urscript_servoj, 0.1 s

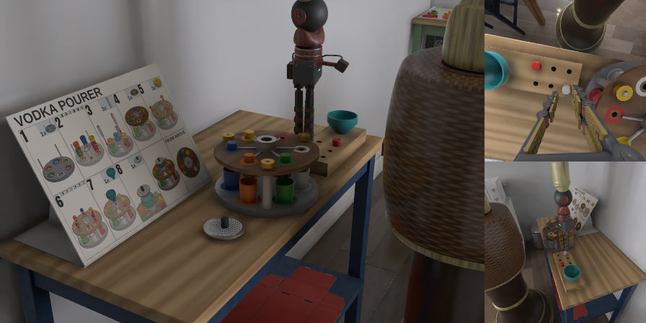R joints 22 37 21 119 -3 4 -23, 414 -151 916, -1 0 -100, -7 100 0, 30. Torso joints 412. Camera 37 1176 1448, 35 -84 -41, -93 -38 -1
servoj([0.3753, 0.6427, 0.3699, 2.0716, -0.0495, 0.0642, -0.3977])
rq_move(197)
set_torso([0.412])

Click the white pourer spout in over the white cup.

servoj([0.3707, 0.6409, 0.3707, 2.0738, -0.0455, 0.0631, -0.3972])
